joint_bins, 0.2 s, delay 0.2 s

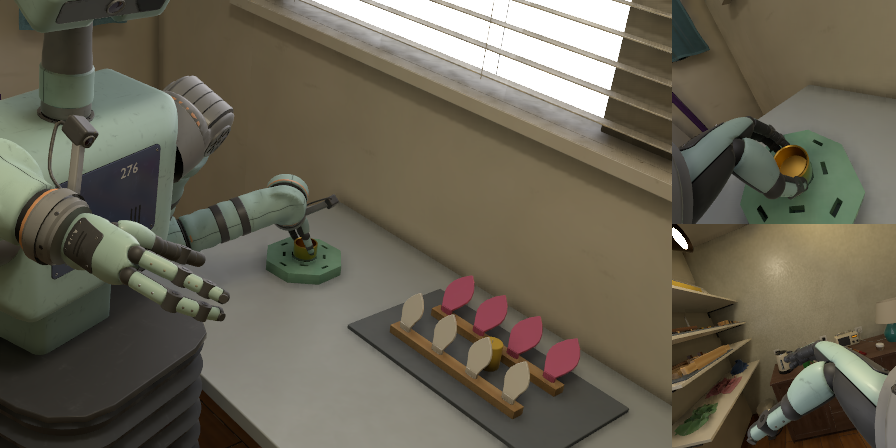R joints -2 107 37 136 70 -59 155, 441 -253 534, 67 64 -38, 73 -66 17, 81, tips 13 -10 103, 18 89 104, 3 90 105. L joints -25 -1 58 122 18 -97 125, 14 621 50, 25 36 -90, 81 -58 0, 41, tips 13 -12 104, 17 -66 105, 4 -66 105. Torso joints 284. Base. Camera 852 -786 937, -43 78 -46, 85 52 9

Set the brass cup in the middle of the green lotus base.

128 128 128 128 128 128 128 255 128 128 128 128 128 128 128 128 128 128 128 127 126 126 131 128 83 128 128 128 128 128 128 128 128 128 128 128 128 128
